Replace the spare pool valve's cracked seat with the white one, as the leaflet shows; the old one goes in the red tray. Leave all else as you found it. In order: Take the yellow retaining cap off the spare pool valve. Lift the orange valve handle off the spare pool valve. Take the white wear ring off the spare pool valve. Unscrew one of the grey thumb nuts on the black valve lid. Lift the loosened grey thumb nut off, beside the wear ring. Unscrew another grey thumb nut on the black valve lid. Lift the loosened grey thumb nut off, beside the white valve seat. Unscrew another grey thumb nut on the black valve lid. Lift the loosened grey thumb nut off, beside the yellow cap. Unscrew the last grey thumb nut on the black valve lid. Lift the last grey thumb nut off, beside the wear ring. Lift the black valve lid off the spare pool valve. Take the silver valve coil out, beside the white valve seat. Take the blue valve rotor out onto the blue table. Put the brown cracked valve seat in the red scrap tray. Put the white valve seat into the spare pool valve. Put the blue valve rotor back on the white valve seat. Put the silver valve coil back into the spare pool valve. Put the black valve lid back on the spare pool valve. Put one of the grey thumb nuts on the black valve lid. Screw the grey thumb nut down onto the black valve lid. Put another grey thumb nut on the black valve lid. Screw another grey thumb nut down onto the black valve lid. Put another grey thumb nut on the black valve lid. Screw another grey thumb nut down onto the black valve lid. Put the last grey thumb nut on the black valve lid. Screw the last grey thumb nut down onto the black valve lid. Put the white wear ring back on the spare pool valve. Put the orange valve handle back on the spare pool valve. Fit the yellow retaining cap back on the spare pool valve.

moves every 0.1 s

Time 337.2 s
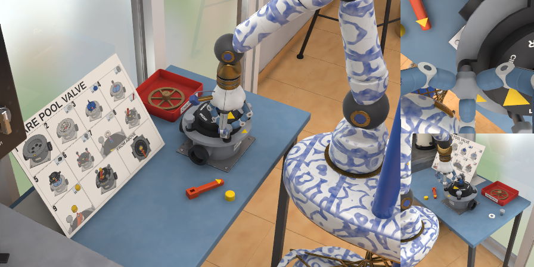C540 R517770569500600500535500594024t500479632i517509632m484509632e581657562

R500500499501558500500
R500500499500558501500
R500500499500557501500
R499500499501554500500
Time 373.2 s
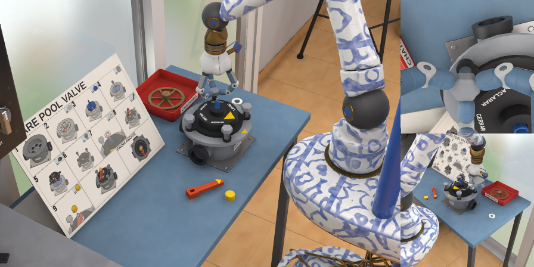C540 R509770610500600500516500401024t500478632i516508632m482509631e578667593

R500502501500559500500t500507496i491494494m509494495
R500502501501558500500
R501501501500558500500t500507497m508494495
R501501501500558500500
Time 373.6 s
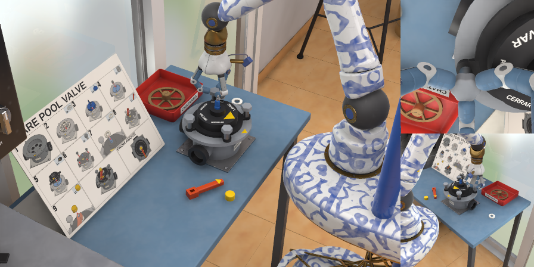C540 R508770610500600500435500424024t500479631i516508632m482509631e575665587

R501501501500558500500
R501501501500559500500
R502501501500558500500
R502501500500558500500
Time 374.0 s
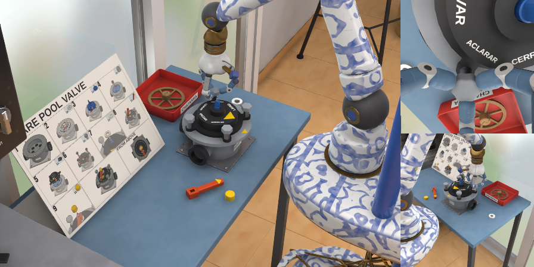C540 R508770610499600500400499502024t500479632i517509632m483510631e572664583

R502501500500558500500
R502501500500558500500
R502501500500558500500
R502501500500558500500
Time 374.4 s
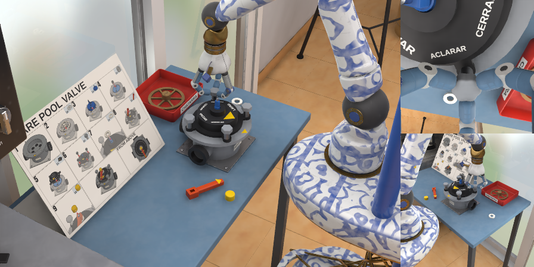C540 R508770610500600500437500577024t500479632i517509632m483510631e570663579

R502501499500558500500
R502501499500557500500
R501500499500558500500
R501500499500558500500e497500495
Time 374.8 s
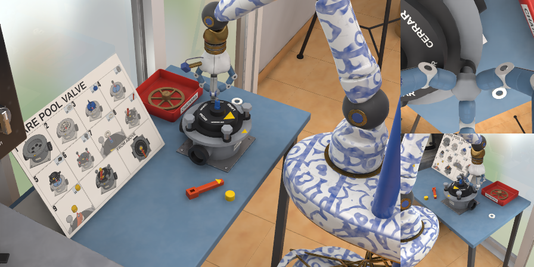C540 R508770610500600500519500598024t500479632i517509632m483510631e568663575

R501500498500558500500
R501500498500559500500
R500500498500558500500
R500500499500557500500
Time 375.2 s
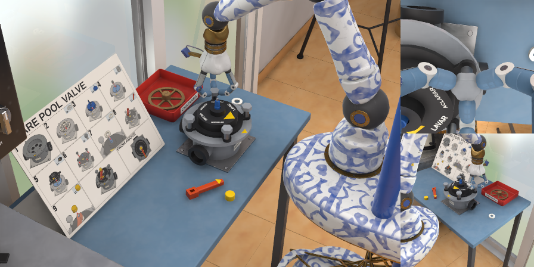C540 R509770610500600499587500550024t500479632i517508632m483510631e566663573

R500500499501559500500
R500500499501554500500
R500498499500533500500i490494494m507492495
R500497499500512500500
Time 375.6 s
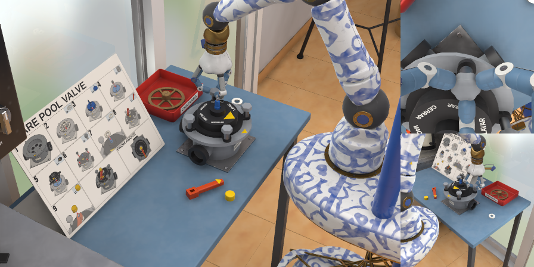C540 R509770610500600500598500480024t500479632i517508632m483509631e565664569

hold
hold
R499499499t500505497i492496495m506495496
R499500499500498500500t500502499i497498499m502498499
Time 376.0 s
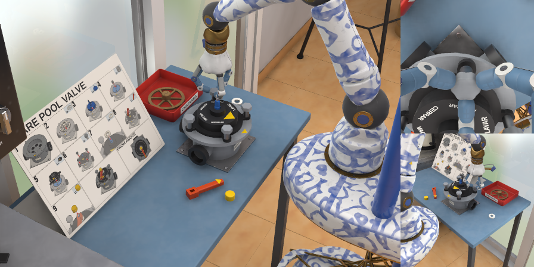C540 R509770610500600500598500478024t500478632i517509632m483509631e565663569

Rt500499500i501500500m499500500
R499500499500494500500t500499500i501500500m499500500
R499501500500475499500t500498500i501501500m498501500
R499501500500454499500t500497500i501501500m498501500
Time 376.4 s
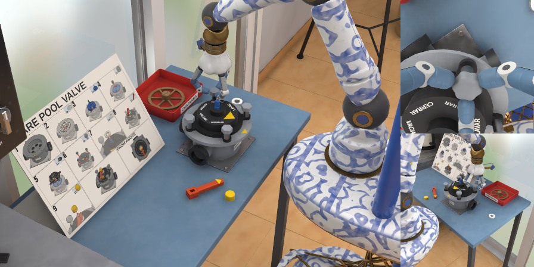C540 R509770610500600500600500505028t500476633i519510633m481510632e565664570

R500500500500444500500i502501499m497502500
R500499500500443500500i502500499m498501500
R500500500500443500500i502500499
R500500500499443500500i502501500
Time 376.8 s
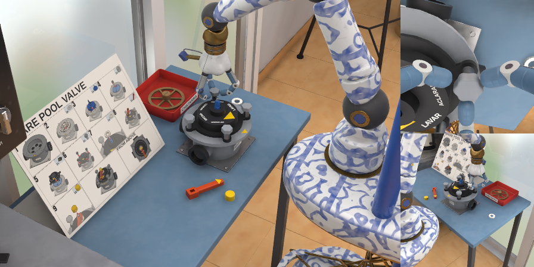C540 R509770610500600500561500579033t500474633i521511632m479511632e567663573

R500500500499443500500m500501500
R500500500500443500500m499501501
R500500500500443500500m499501501
R500500500499443500500i500501500e506501511
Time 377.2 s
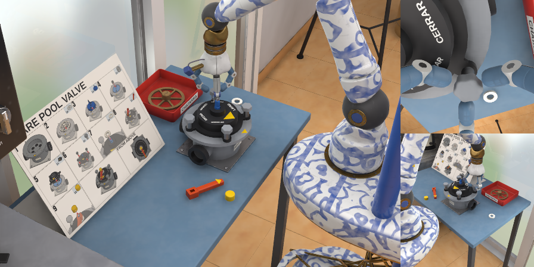C540 R509770610500600500480500598034t500474633i522512632m478512633e569663576

R500500500499443500500m500501500
R500500501500443500500
R501500500500443500500
R501500500500443499500
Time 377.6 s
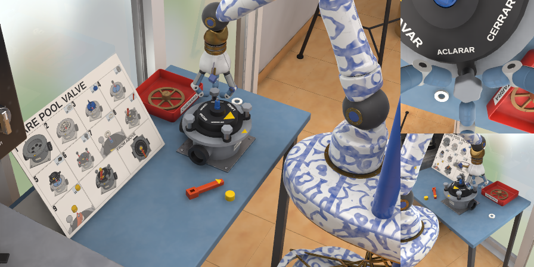C540 R509770610500600500412500548035t500474633i522513632m478513633e571664580

R500500500500443499500
R500500500499442500500
R500500500499442500500
R500500500500443500500e506502512
